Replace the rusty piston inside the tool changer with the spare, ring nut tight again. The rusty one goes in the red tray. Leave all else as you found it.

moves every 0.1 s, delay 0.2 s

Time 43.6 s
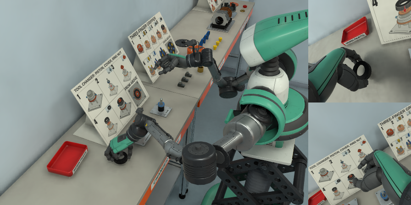C537 R506676545421547460454497589019t515523624i515570625m506544574r490540566l479539560e598719578 L469731466501600500600499506051t515486624i523420625m506421625r490457556l478458551e535658395

R489535463504491492500e494494505 L500506500
R489535464503491492500e492494501
R487533466502492494500e490493501 L501502500
R484530469502494495500e488492499
R482527475502496497500e489495493
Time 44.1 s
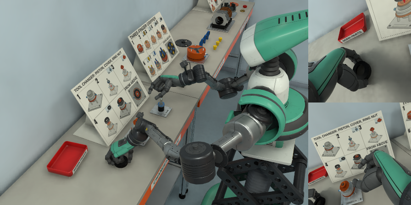C537 R500695524436560452440499580020t515522624i515571625m506544574r490540566l479539560e596718576 L469735467500600500600500506051t515486624i523420625m506421625r490457556l478458551e533660396

R481523478501498498500e491499487
R482518482e492500486
R484513487e493500489
R490508493
R496503497
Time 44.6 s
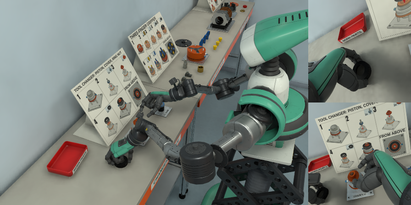C537 R491708512441563450436500577020t515522624i515571625m506544574r490540566l479539560e590716571 L469735467500600500600500506051t515486624i523420625m506421625r490457556l478458551e533660396

hold
hold
L500500500
hold
L500500500
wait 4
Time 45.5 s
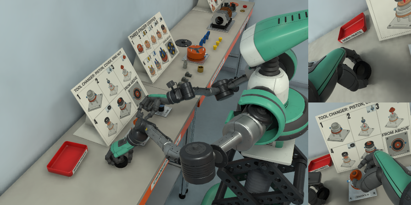C537 R489709510441563450436500577020t515522624i515571625m506544574r490540566l479539560e589717569 L469735467500600500600500506051t515486624i523420625m506421625r490457556l478458551e533660396

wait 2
R499500500 Lt500481497i499509499m501510498
R498501499501500501500 Lt500497500i500502500m500502500
R496502498501500502500 Lt500501500i500499500m500499500
R495502498501500502500 Lt500501500i500498500m500499500
R496502498502500501500 Lt500501500i500498500m500498500
R496502498502500501500 Lt500502500i500498500m500498500
R496503498502500502500 Lt500508500i500493500m500493500r500501502l500501502
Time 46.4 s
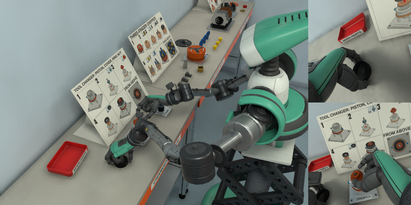C537 R487710510439563451436497577020t515522624i515571625m506544574r490540566l479539560e589717569 L469735467500600500600500506055t515489624i524418625m506419626r490457556l478458551e533660396

R496503498 Lt500506500i500494500m500491500r500501504l500501503
R497503498501500501500 Lt500503500i500497500m501492500r500503505l501502506
R498504499 Lm501494500r500501506l500501504
R499505500 Lm501497499l500500503
R500506500 Lr500499503l500500502
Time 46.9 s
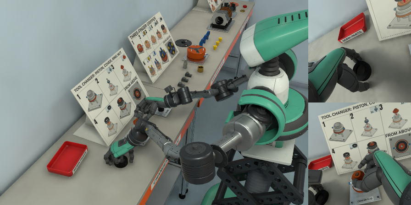C537 R485712509438563453436494576020t515522624i515571625m506544574r490540566l479539560e588716568 L469735467500600500600500506069t514495624i524412626m506410625r490460561l478460555e533660396

R500506500 Lm500502500r500500502
R500505500 Lm500505501r500500502
R500505500 Lt501499500l501500501
R500505500 Lm499500500l501501502
R500506500 Lt501491500i500505500m499503500r500500499l501501500
